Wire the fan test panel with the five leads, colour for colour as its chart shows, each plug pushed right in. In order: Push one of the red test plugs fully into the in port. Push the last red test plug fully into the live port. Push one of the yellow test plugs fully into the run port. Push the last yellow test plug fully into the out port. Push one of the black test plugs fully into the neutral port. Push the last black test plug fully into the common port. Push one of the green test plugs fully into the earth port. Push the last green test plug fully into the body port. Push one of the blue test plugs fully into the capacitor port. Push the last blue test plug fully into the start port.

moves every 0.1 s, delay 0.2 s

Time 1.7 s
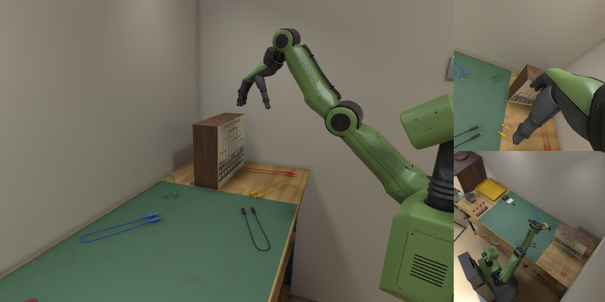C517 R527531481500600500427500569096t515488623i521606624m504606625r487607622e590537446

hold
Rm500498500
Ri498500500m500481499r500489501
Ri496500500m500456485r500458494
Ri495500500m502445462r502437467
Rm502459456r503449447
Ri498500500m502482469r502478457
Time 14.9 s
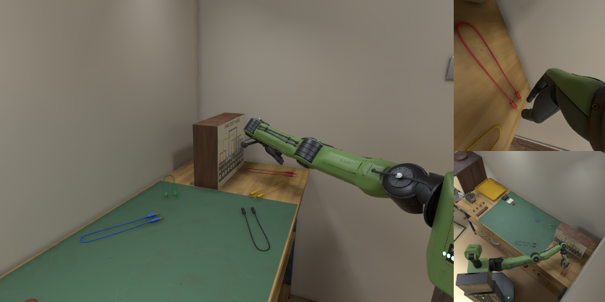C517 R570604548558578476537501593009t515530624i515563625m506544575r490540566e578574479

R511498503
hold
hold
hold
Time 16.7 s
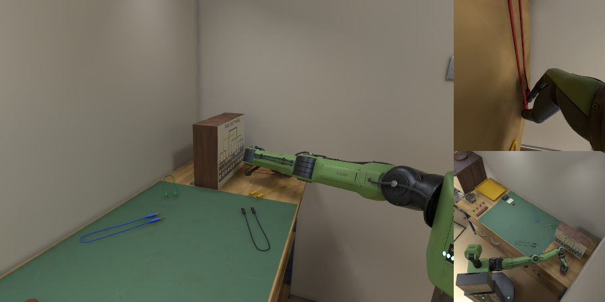C517 R578620549581556482531485594008t514530624i515563625m506544575r490540566e577587476

hold
Rt503504500i500496500
R500502500i501495500
R499503500i501495500
Rt503505500i501495500
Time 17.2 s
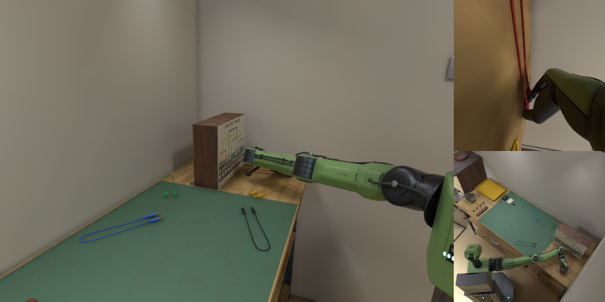C517 R578621549581556482531486594006t512531624i515562626m506544575r490540566e576587476

R500502501i500495500
Rt504505501i500494500
Rt504503500i500496499
Rt504507498i501493497m500500498r500500498
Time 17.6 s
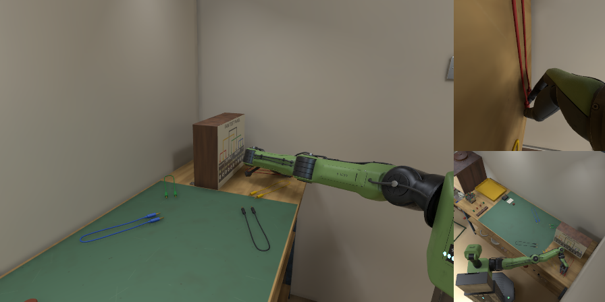C517 R578621549581556482531485594001t511534624i516557626m506544575r490540566e576587476

Rt505511496i502489495m500500497r500500497
Rt505512496i502488495m500500497
Rt505513496i502487496m500500497r500500497
Rt504512497m500500497r500500497
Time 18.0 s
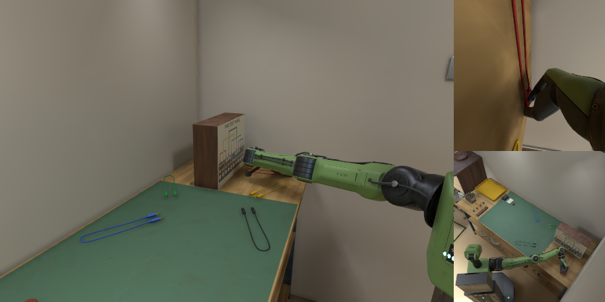C517 R578621549581556482531485594000t511535624i516556626m506544572r490540564e576587476

Rm500500497
R500501500t504513496i502487495m500500497r500500497
R500497500m500500497
R500492500m500500497r500501497
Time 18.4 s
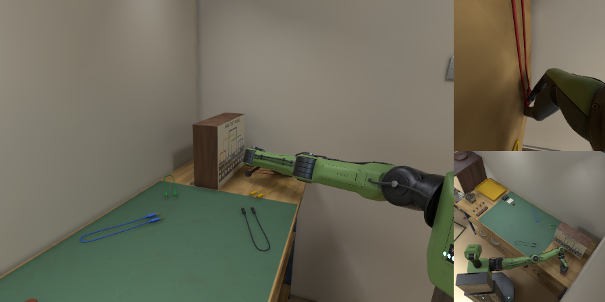C517 R578621549581556482531485594000t511535624i516556626m506544568r490540560e576588476

R500487500t504512496i502489496m500500497r500501497
R500485500500501500500t503508498i501493498m500500497
R500487499t503507498i501494498m500501498r500501499
R500488500m500501500r500501501
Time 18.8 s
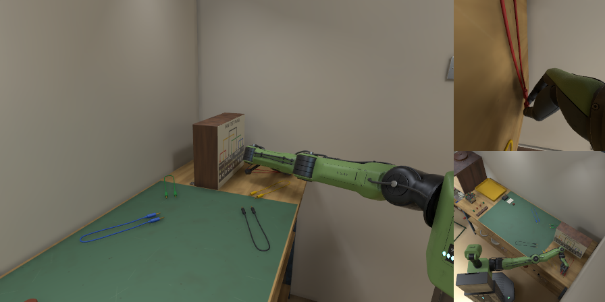C517 R578618549581556482531485594000t512535624i516555626m506544565r490541557e577586477

R500484500t501507498m500500501
R497479499499499501500m500499502
R484479494495496504500
R471481490492491507500
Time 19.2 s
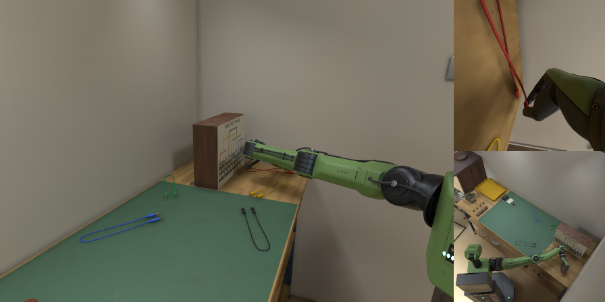C517 R578612549581556481532486594001t513534624i516556626m506545565r490542558e577584477

R466485487491489508500
R468489488492489508500
R475492490494491507500t500507498r500500501
R482494492495494505500
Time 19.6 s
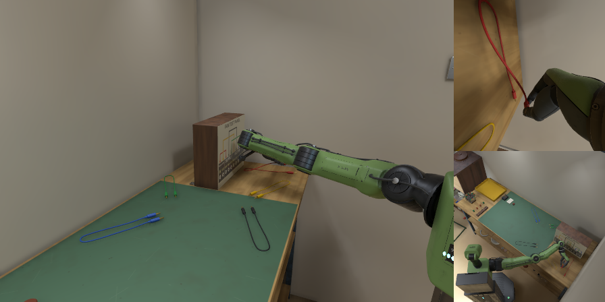C517 R567605545578561485521498598000t513534624i516556626m506544566r490542558e577580478

R491496495497497503500
R497499498499499501500
hold
R500500500
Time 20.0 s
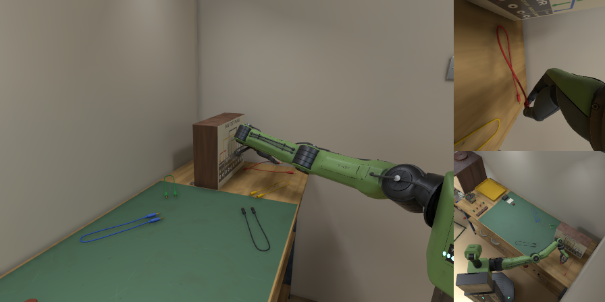C517 R560603543574566487513505599000t512535624i516556626m506544566r490542559e576579477

hold
hold
B500500493
B500500478
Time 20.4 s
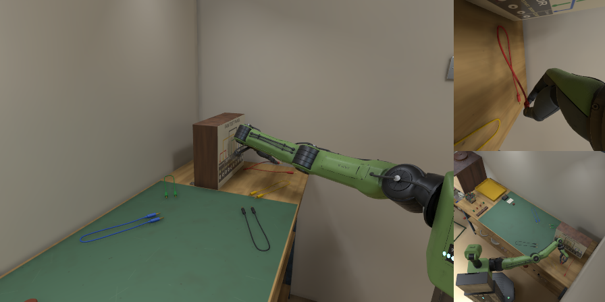C517 R560603543575565488513504599000t512535624i516556626m506544566r490542559e576579477

R501499501 B500500458
R503500502 B500500445
B500500443
B500500452
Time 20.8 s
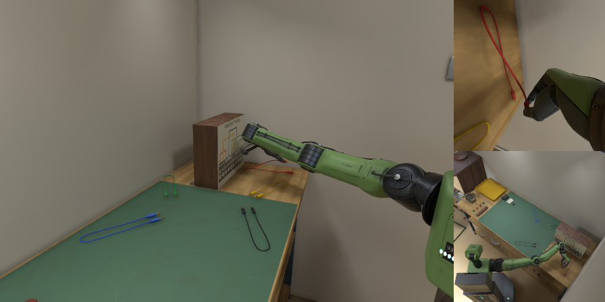C517 R574603549574565482520504598000t512535624i516556626m506544566r490542559e583579481

R499499499 B500500469
hold
R497499498
hold
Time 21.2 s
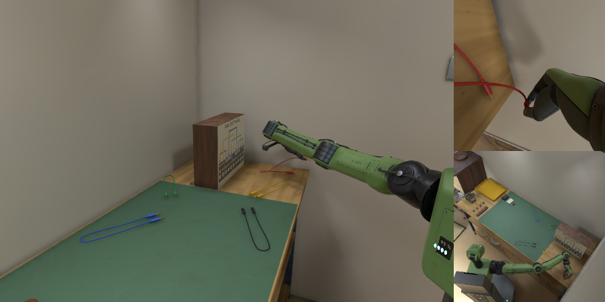C517 R597603557571566473532505595000t512535624i516556626m506544566r490542559e599579489

hold
hold
hold
hold
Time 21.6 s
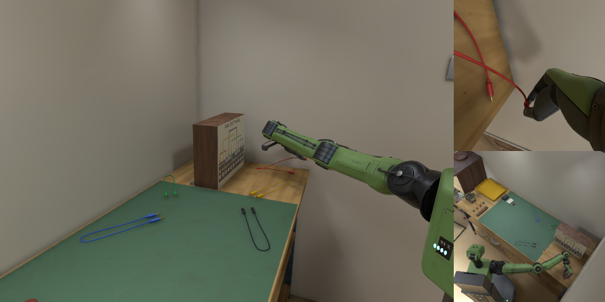C517 R595603557571565473531504595000t512535624i516556626m506544566r490542559e599579489

R499500499500499500500
R491500498499496500500
R481501496498491500500
R471501494496486500500
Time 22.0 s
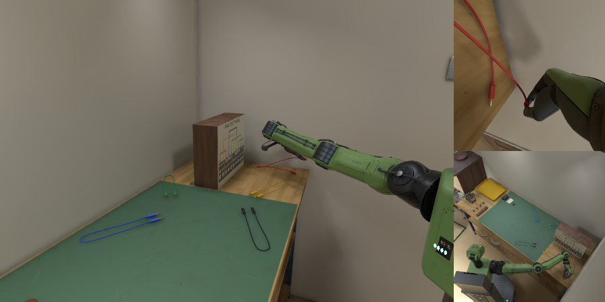C517 R595603557571565474531505595000t512535624i516556626m506544566r490542559e599579489

R466501491495483500500
R463501489495482500500
R462500487496482500500
R462499486496481500500
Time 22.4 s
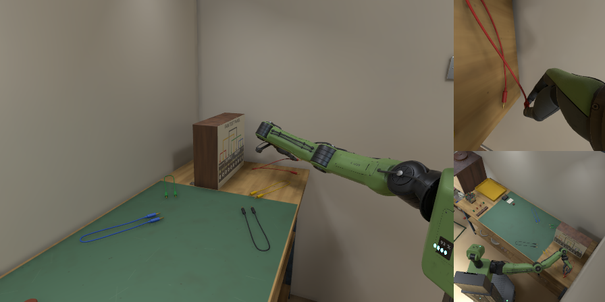C517 R583603554575564485511510599000t512535624i516556626m506544566r490542559e597582488

R463498484496481499500
R464498483497481499500
R464497481497481499500
R465496480497481499500
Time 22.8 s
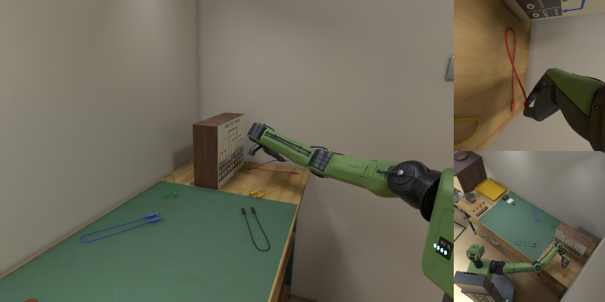C517 R567603549578563503484515598000t512535624i516556626m506544566r490542559e594586487

R466494479498481499500
R467493478499481499500
R468493476499481499500
R469492475499481499500
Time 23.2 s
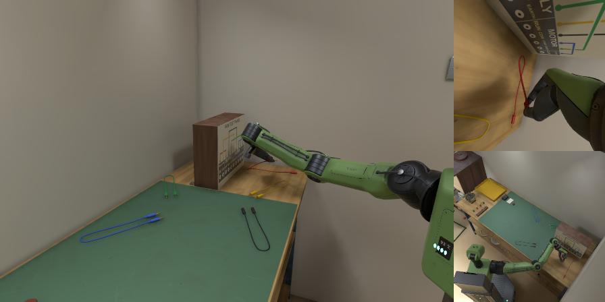C517 R551601541574562525455519588000t512535624i516556626m506544566r490542559e590591484

R471491474500481499500
R472490473501481499500
R474490472501482499500
R475488471502482500500
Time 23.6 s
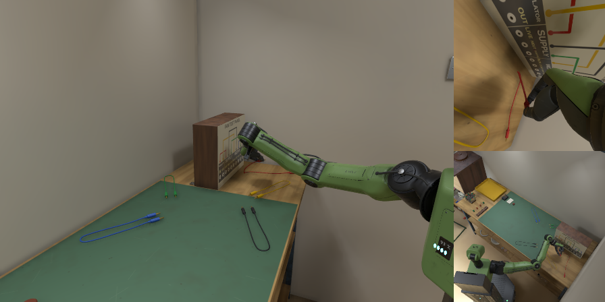C517 R540598532567561542436520574000t512535624i516556626m506544566r490542559e587594482

R476487470502482500500
R477486468503481500500
R477486465503480500500
R474487462501480501500
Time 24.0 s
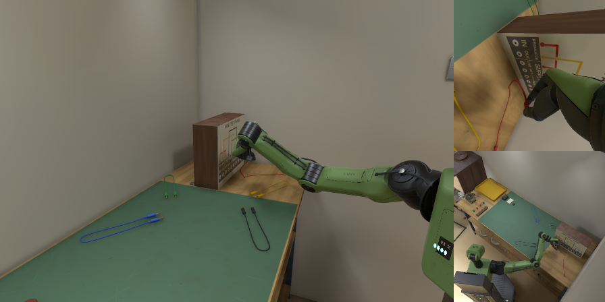C517 R529593521554559559419518556000t512535624i516556626m506544566r490542559e583597479

R471490460497482502500
R469496462493485503500
R469500466490489503500
R471501471489492503500
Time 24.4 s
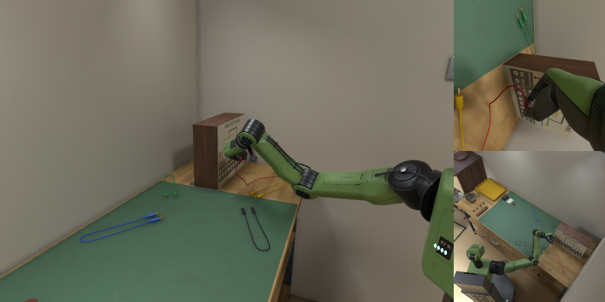C517 R516588504533562571406517530000t512535624i516556626m506544566r490542559e574602471

R474499474490494503500
R477497474492494503500
R478496475493494502500
R482496478494494502500
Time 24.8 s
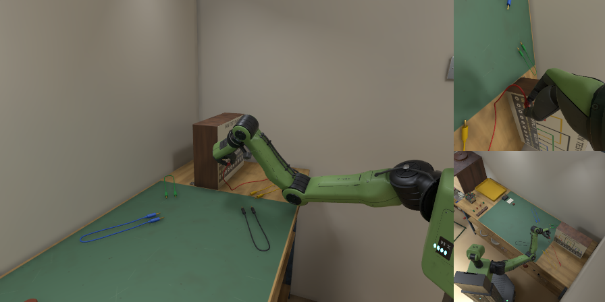C517 R505589494525571565403516519000t512535624i516556626m506544566r490542559e566602464

R486496483495496501500
R492497491
hold
hold
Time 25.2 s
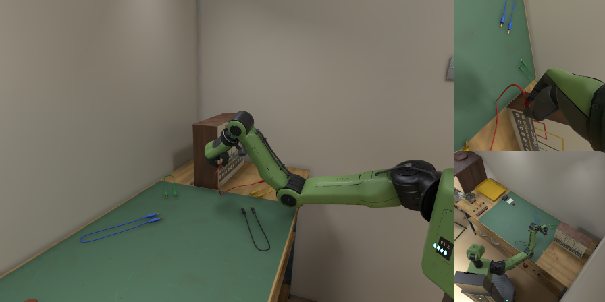C517 R498587486519577561402515511000t512535624i516556626m506544566r490542559e559600457

hold
R500499499 B500500497
B500500488
R500500499500500500500 B500500475
R501500501 B500500461
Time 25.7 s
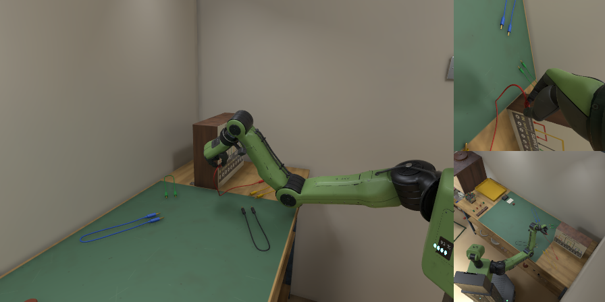C517 R498587486519577561402515511000t512535624i516556626m506544566r490542559e559599456

B500500449
R501499501 B500500438
R501499501 B500500430
B500500424
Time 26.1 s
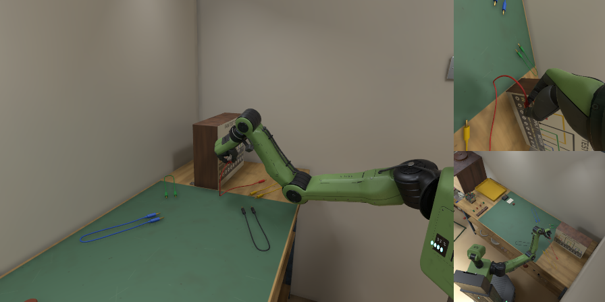C517 R510587500525577559403515520000t512535624i516556626m506544566r490542559e568599464

B500500421
B500500419
B500500420
R501500500 B500500424
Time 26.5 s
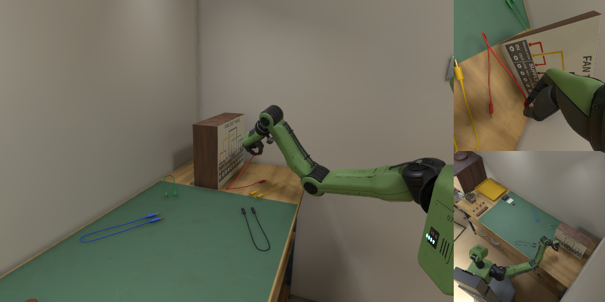C517 R546587530538577551411515543000t512535624i516556626m506544566r490542559e596599483

B500500430
R500500499 B500500438
B500500448
R499500499 B500500460
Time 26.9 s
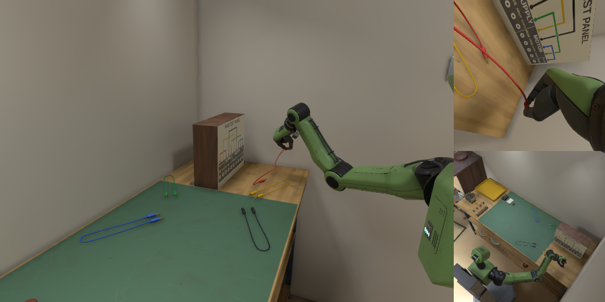C517 R578587546547577543421516559000t512535624i516556626m506544566r490542559e615599489

B500500473
R499500499 B500500486
R498500499
hold
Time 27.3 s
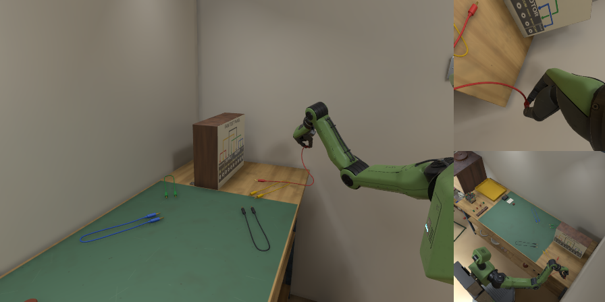C517 R600587553552577537429515568000t512535624i516556626m506544566r490542559e630599493

hold
hold
R494502498500496497500
R487505496500490494500
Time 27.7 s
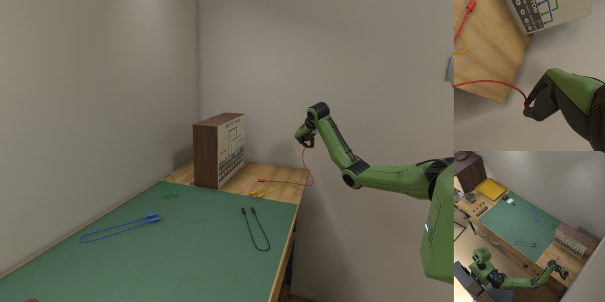C517 R601587554552577537429515569000t512535624i516556626m506544566r490542559e631599493

R480508493500485491500
R476510491500482490500
R474511490500481489500
R473511490500480489500
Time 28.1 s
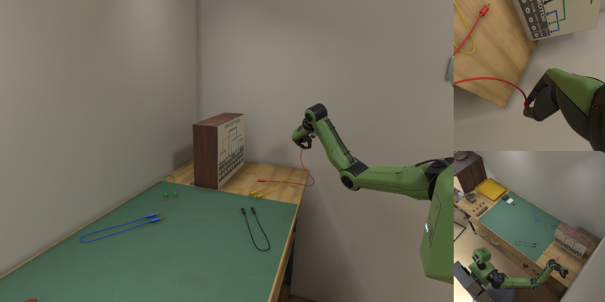C517 R595589552552573545421522557000t512535624i516556626m506544566r490542559e626602490

R472510489500480489500
R472509489500480489500
R472509488501479490500
R472509487502479490500
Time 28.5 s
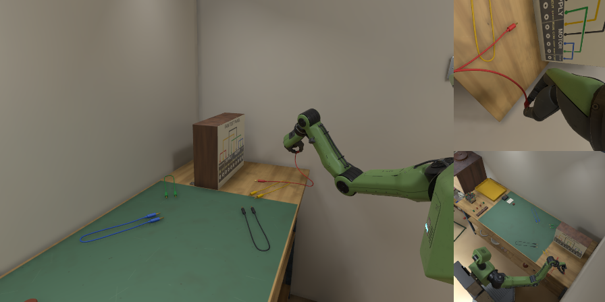C517 R586593549549566557413533536000t512535624i516556626m506544566r490542559e622605487

R472509486502479490500
R472508486502479490500
R472508485503479491500
R472508485503479491500
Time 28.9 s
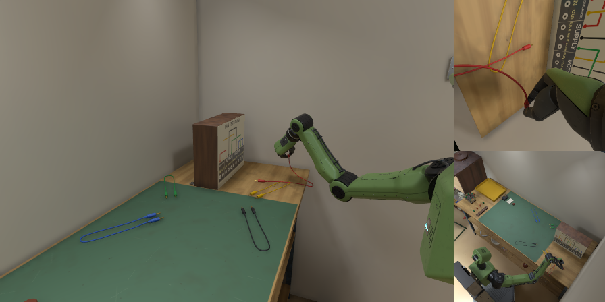C517 R573597544537557573413548508000t512535624i516556626m506544566r490542559e614609481

R471508484503479491500
R471507483504479492500
R471507482504479492500
R472506481504479492500
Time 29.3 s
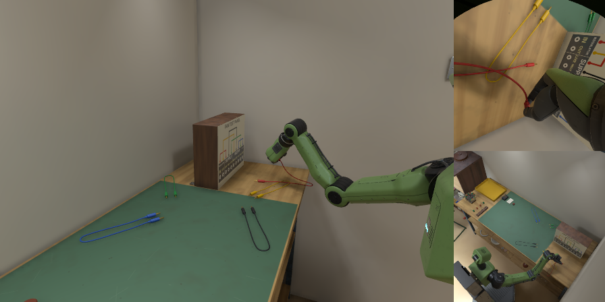C517 R562600539523550583420558488000t512535624i516556626m506544566r490542559e609611477

R472506480505479492500
R471506479505479493500
R471505478505479493500
R472505478506479493500t501508498i501493498
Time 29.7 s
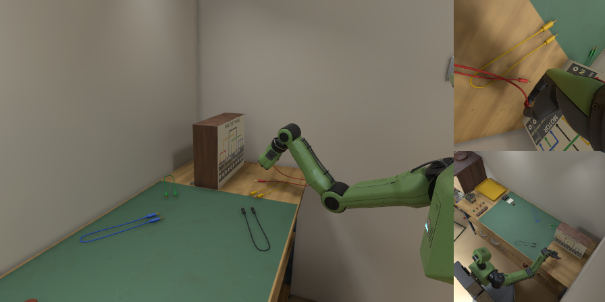C517 R550602532503543590433568470000t512535624i516556626m506544566r490542559e604614471

R472505477506479494500t501507498
R472504475506479494500
R472503474507479494500
R473503473507479495500
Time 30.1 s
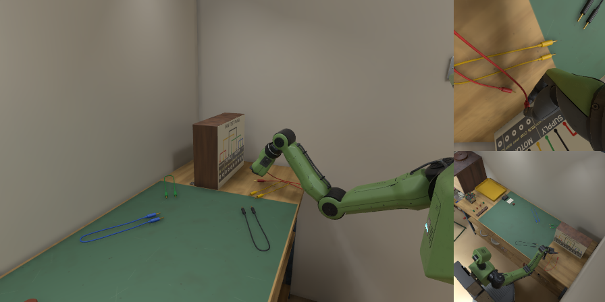C517 R535604522476535590454578457000t512535624i516556626m506544566r490542559e597616463

R473503473507479496500t501508498
R473503473507480496500t501507498
R473507481506484497500
R474512491503489498500
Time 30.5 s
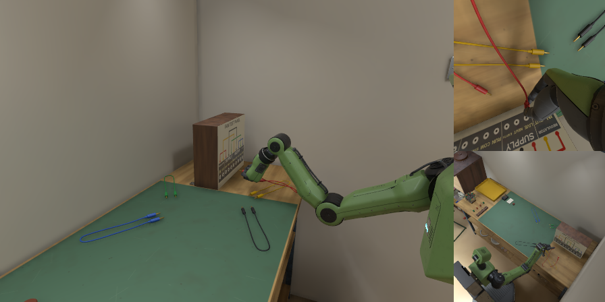C517 R525605512456530585471584455000t512535624i516556626m506544566r490542559e594618457

R479513499
R486510502
R493505501
hold
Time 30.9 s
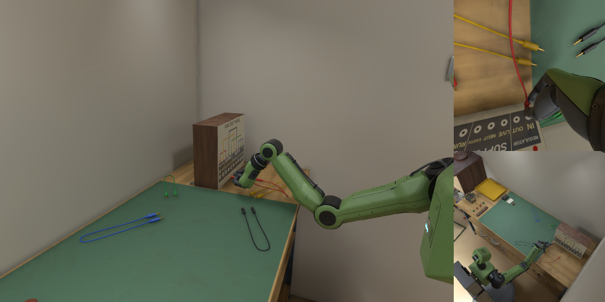C517 R514609508443527578482588456000t511535624i516556626m506544566r490542559e591617453

hold
hold
hold
hold
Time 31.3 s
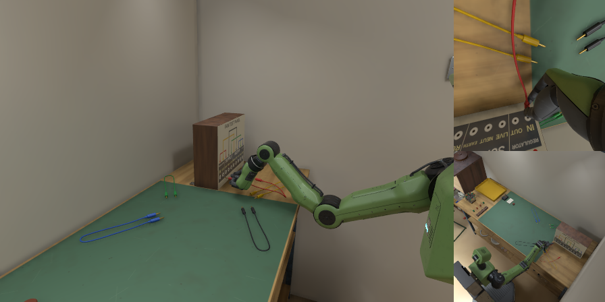C517 R512610508443527578481588455000t511535624i516556626m506544566r490542559e591617453

hold
hold
hold
hold
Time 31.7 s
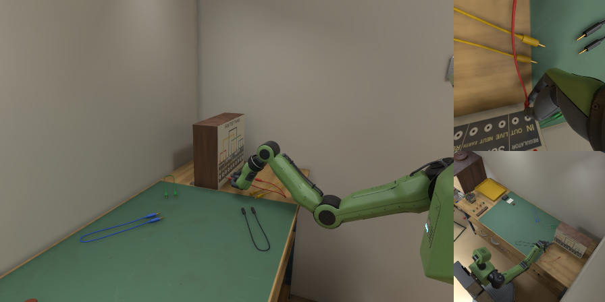C517 R512610508443527578481588455000t511535624i516556626m506544566r490542559e591617453

R497500502501499500500
R493501504502498500500
R491501504502498500500
R492501503502498500500
hold
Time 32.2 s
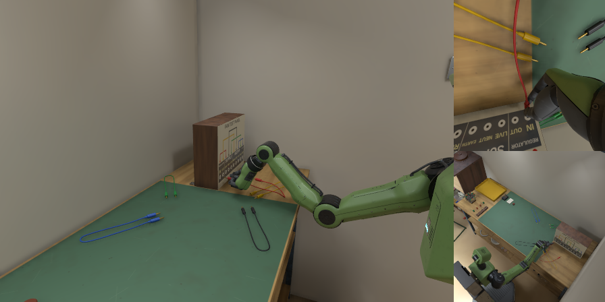C517 R511610509442526577482588456000t511535624i516556626m506544566r490542559e590616453

hold
hold
R499500500
R498499500
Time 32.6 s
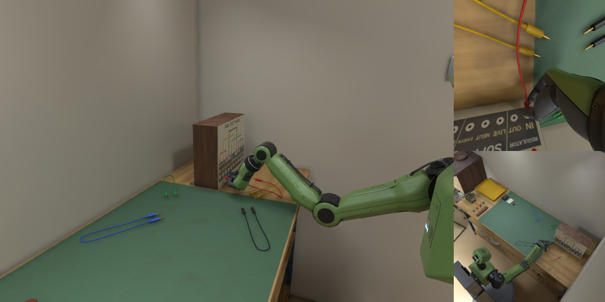C517 R509611510441525577483589457000t511535624i516556626m506544566r490542559e590615453

R497499500
R497499500499500500500
R496500501
R496500501
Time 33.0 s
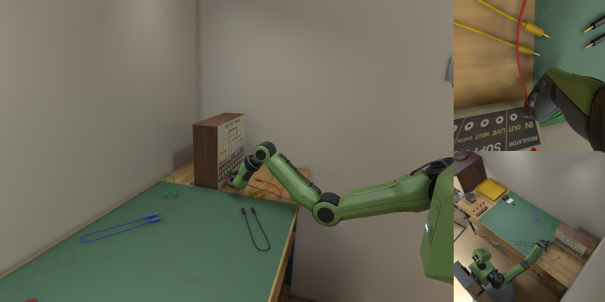C517 R508610510441525576483589457000t511535624i516556626m506544566r490542559e589615453

R497500501
R498500501
hold
hold
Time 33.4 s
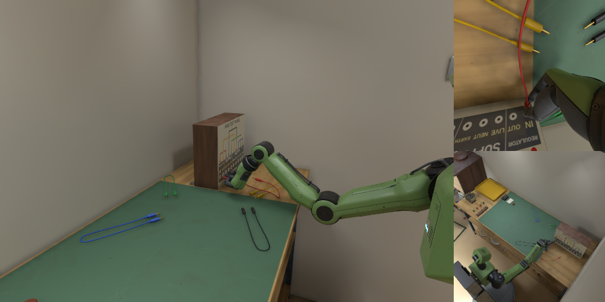C517 R507611510441526576483588457000t511535624i516556626m506544566r490542559e589613453

hold
hold
R499500500t502511497i502489496
Rt502512497i502488496m500501498r500500499
Rt502513496r500500498
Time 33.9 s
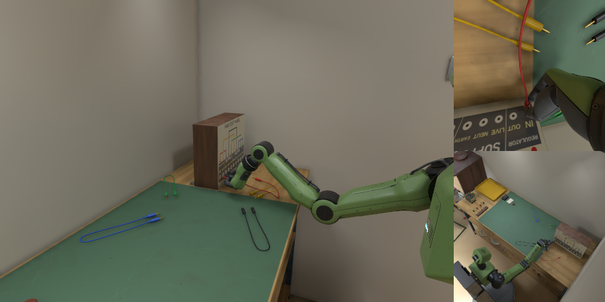C517 R507611510441526576483588457000t511535624i516556626m506544566r490542559e589613453

R500500501m500501498r500501498
Rr500501498
hold
R499500500
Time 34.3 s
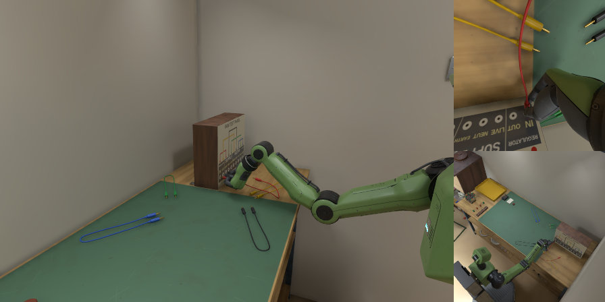C517 R506611511441526577483589457000t511536624i516556626m506545564r490543557e588613453

hold
hold
hold
hold
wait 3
